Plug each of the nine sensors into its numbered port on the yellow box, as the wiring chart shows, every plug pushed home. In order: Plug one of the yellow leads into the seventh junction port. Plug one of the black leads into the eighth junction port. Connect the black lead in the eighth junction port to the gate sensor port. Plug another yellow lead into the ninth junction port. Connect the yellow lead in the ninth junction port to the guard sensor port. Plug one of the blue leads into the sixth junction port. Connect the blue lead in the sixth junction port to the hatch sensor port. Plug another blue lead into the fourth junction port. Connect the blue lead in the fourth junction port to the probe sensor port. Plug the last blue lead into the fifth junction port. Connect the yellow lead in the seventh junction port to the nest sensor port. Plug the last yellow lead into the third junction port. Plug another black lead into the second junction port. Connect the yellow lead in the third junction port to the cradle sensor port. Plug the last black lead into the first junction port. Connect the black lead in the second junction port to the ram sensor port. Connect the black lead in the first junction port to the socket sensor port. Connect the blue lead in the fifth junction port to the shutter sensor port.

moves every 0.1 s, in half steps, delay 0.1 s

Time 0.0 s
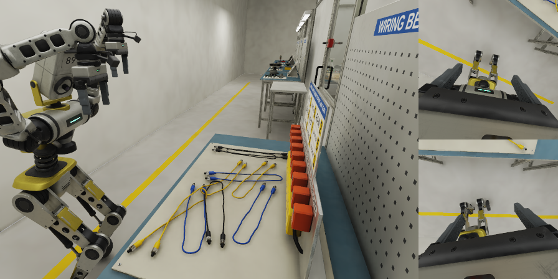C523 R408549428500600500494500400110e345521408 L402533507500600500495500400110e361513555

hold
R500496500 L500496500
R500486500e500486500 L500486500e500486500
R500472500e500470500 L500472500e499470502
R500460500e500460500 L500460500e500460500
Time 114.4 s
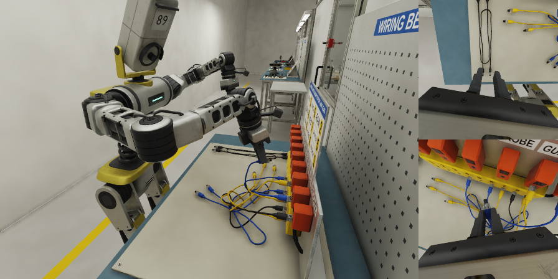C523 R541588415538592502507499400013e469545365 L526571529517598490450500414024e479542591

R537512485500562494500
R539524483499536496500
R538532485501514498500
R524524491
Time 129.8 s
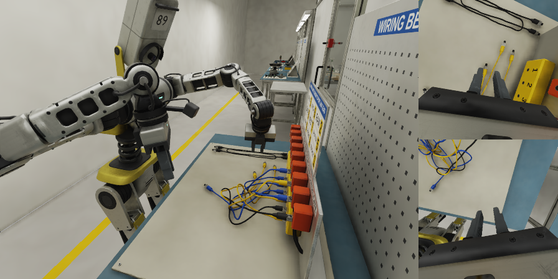C523 R473571366519598502512500401024e399546344 L546603466507591542599500484023e521532508

hold
hold
hold
hold
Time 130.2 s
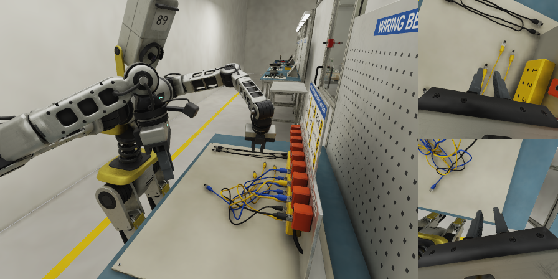C523 R473571366519598502512500401024e399546344 L546603466507591542599500484023e521532508

hold
hold
hold
hold
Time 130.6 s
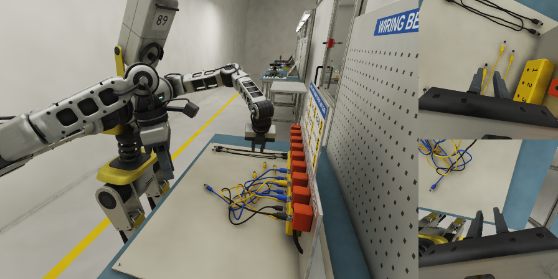C523 R473571366519598502512500401024e399546344 L546603466507591542599500484023e521532508

hold
L500530500e500508494
L500562500
L498590499500498500500
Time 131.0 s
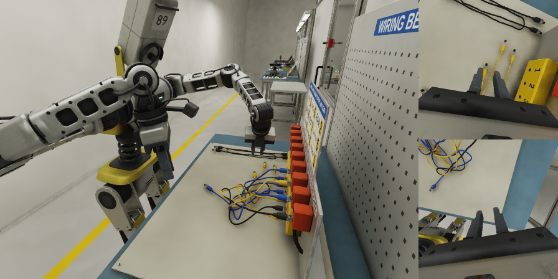C523 R472571366519598502512500401024e399546344 L546607466506591542599501484023e521533508

L498602499
L498590499
L500568500
L500548500
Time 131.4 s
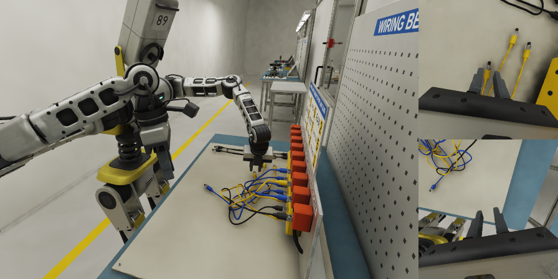C523 R473571366519598502512500401024e399546344 L546628466506591542599501485023e522546504

L500536500
L500520500
hold
hold
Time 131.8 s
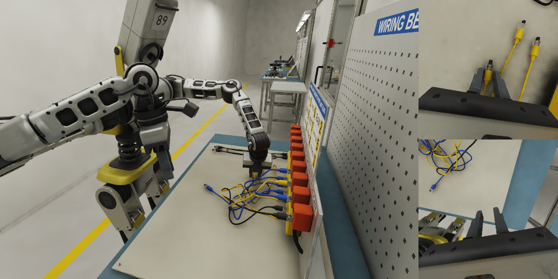C523 R472571366519598502512500401024e399546344 L546632466506591542599500485023e521549503

L500504500500500500476
hold
hold
hold
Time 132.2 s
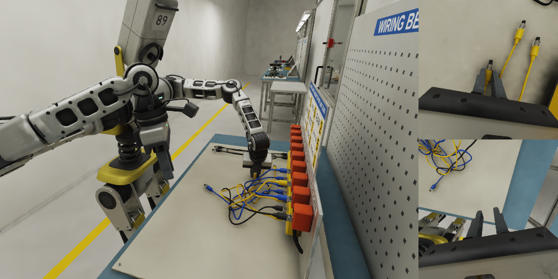C523 R472571366519598502512500401024e399546344 L545632465507590542599500485013e521549503

hold
hold
hold
L500500500
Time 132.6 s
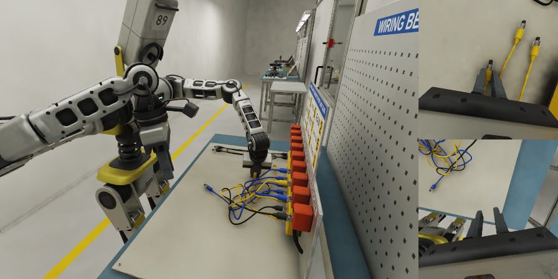C523 R472571366519598502512500401024e399546344 L545632465507590542599500485013e521549503

L501474498498502499500
L501440496496508501500
L502404488491518501500
L502384480488528505500
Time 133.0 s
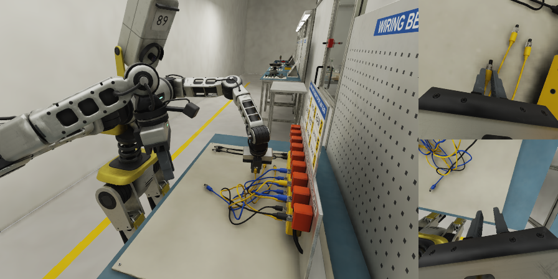C523 R473571366519598502512500401024e399546344 L546624465508591539598500480013e522545505

L504376476485532506500
L502378473487536506500
L505390466490548505500
L506412456494562504500e486456498
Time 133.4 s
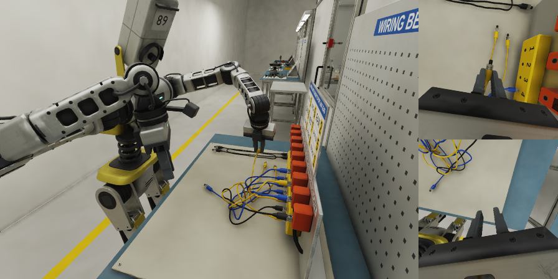C523 R473571366519598502512500401024e399546344 L546598459514595527589500455013e521530512

L509448448503574499500
L510482444506582494500
L512498443505584491500
L511500440503584490500
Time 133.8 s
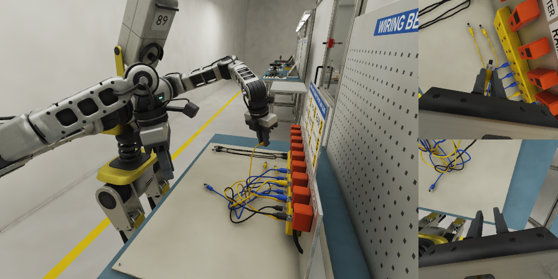C523 R473571366519598502512500401024e399546344 L548588448528595517551500414013e519524509

L509500440503584490500
L507502439502584488500
L512508443499576489500
L521514450498562493500
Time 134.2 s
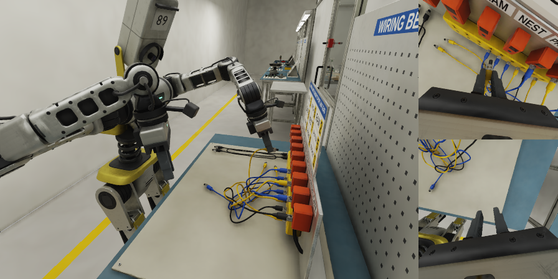C523 R473571366519598502512500401024e399546344 L550588435540592497492500400013e519526507

L531524464497536495500
L535532478499514497500
L522524490
hold
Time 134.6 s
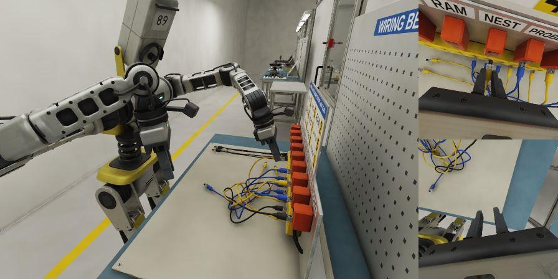C523 R473571366519598502512500401024e399546344 L557594428540591487469500405013e520531505

hold
hold
L506500500
L513500498
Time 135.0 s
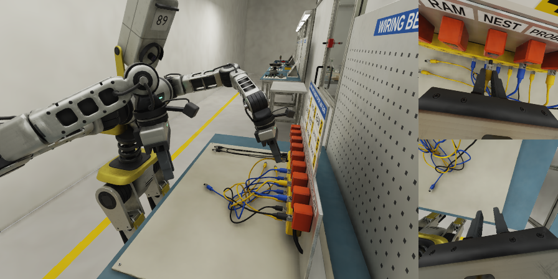C523 R473571366519598502512500401024e399546344 L557594428541590487469500405013e520532505

L516500495
L519500494
L521500492
L524500491
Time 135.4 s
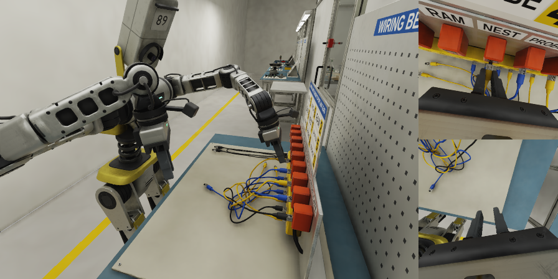C523 R472571366519598502512500401024e399546344 L560594427540591488469500405013e520533503

L522500490
L517500493
hold
hold
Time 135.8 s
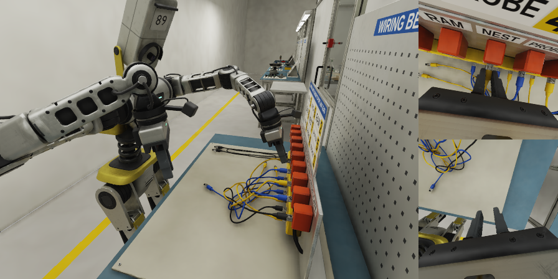C523 R472571366519598502512500401024e399546344 L561594427539591488469501405013e519534501

L508500496
L498500499
L496500499
L496500499498500499515
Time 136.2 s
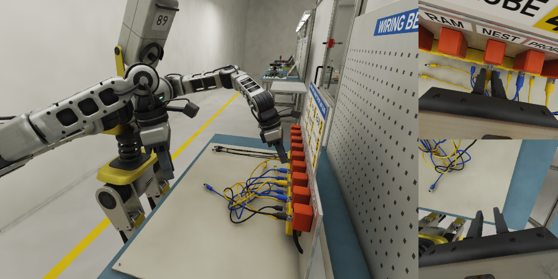C523 R473571366519598502512500401024e399546344 L561594427541590487469500405013e520533503

L498500499500502500511
L497496501500500500500
L494476506
L490456518500492500500e495466515
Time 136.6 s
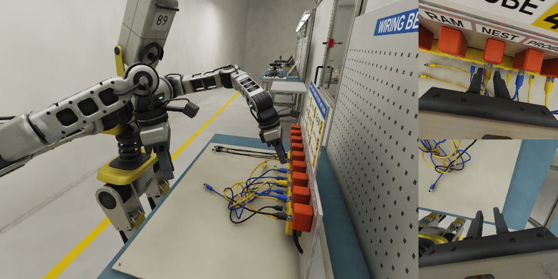C523 R473571366519598502512500401024e399546344 L561593427541590487469500405024e520533503

L498466556500468500500
L511492594500444500500
L520518614500434500500
L519534616499432502500
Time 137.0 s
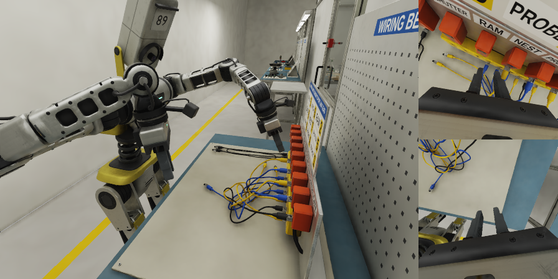C523 R473571366519598502512500401024e399546344 L562589445543590501504500400024e520527512

L518550613499432502500
L515560608502434501500
L513568601502438501500
L513568595500442500500
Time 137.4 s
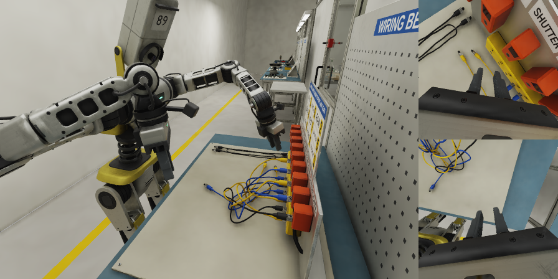C523 R473571366519598502512500401024e399546344 L565602468537591521550500414024e522531522

L510560579500452500500
L508546559500464500500e503516516
L505524531500480500500
L501508511
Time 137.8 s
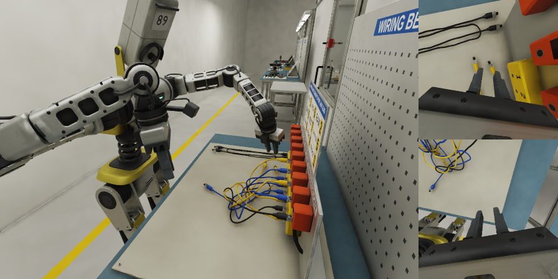C523 R473571366519598502512500401024e399546344 L567612481529591530572500431024e523535526

hold
hold
L515510501509512490522
L528526503519524481500
